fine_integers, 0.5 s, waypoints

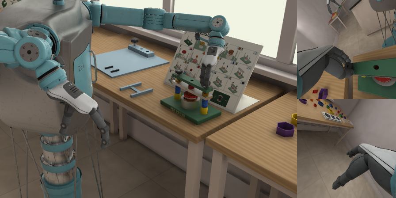R 270 -479 258, 0 0 -100, 96 -29 0, 96, tips 15 -12 123, 21 106 124, 4 106 125. L 583 116 159, -1 -2 -100, 21 98 -2, 24, tips 16 -27 124, 24 -65 125, 7 -66 126. Base. Camera 496 -1176 710, -9 89 -44, 99 11 1
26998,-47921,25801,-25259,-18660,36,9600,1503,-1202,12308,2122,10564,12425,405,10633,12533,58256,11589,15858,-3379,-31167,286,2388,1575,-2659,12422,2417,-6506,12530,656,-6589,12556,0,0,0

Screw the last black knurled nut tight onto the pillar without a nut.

27043,-47899,25804,-25258,-18661,42,9600,1500,-1198,12309,2123,10560,12426,403,10630,12534,58192,11606,15855,-3434,-31191,308,894,1442,-4153,12025,2286,-5695,12342,597,-5868,12276,7,-2,1
